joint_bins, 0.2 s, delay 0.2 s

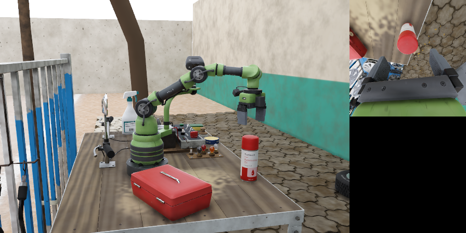R joints -22 52 43 -32 103 9, 393 156 1118, 0 0 -100, 33 94 0, 94. Camera 796 -982 1362, -54 82 -19, 83 55 0

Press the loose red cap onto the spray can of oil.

128 128 128 128 128 128 255
